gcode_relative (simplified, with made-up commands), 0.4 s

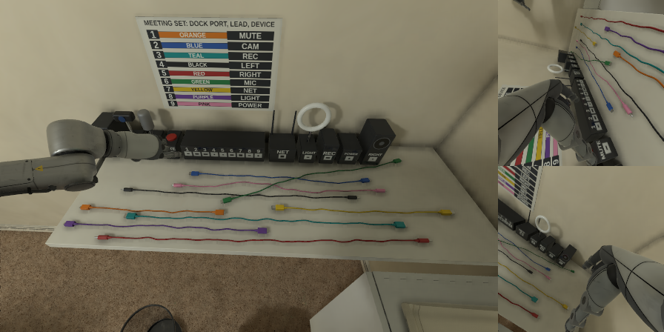R 434 -516 397, 0 0 -100, 100 0 0, 72, tips 9 -10 133, 17 110 135, 7 47 80, -11 43 71. L 617 273 161, 64 6 -77, -9 100 0, 73, tips 9 10 133, 17 -112 134, 6 -47 81, -11 -43 71. Base. Head 0 47. Camera 134 -1 632, 68 0 -73, 0 -100 0

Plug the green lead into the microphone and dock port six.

T1 G91 G1 X0.5 Y18.3 Z-21.2 A-3.2 B-2.4 C7.0 S54.0
T1 M100 (thumb) 2.1 13.0 0.5
T1 M100 (index) -0.3 -12.1 0.8
T2 G91 G1 X0.0 Y0.0 Z0.0 A0.0 B0.0 C0.0 S73.9
